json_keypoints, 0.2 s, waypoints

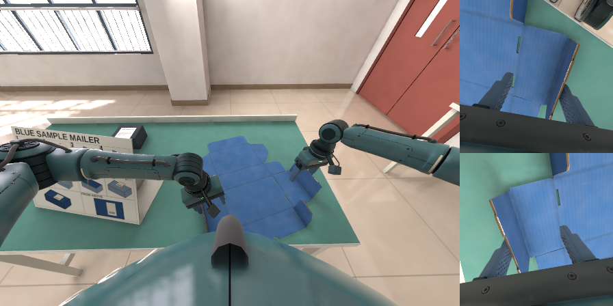R 464 -270 75, -6 16 -99, -33 93 17, 71. L 348 61 75, 6 -16 -99, -32 93 -17, 71. Base. Head 0 46. Camera 110 0 567, 70 0 -72, 0 -100 0
{"right": {"points": [470.3, -289.2, 193.1, 478.6, -312.4, 67.1, 448.5, -227.9, 82.5]}, "left": {"points": [340.7, 80.1, 193.3, 333.3, 103.1, 67.3, 362.3, 18.7, 82.8]}, "base": [0.0, 0.0, 0.000], "head": [0.000, 0.801]}

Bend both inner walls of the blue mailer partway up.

{"right": {"points": [466.1, -277.8, 192.6, 473.8, -299.3, 66.5, 443.8, -216.0, 82.6]}, "left": {"points": [343.8, 69.6, 193.7, 336.9, 91.1, 67.7, 365.4, 7.9, 83.6]}, "base": [-0.1, 0.2, 0.000]}
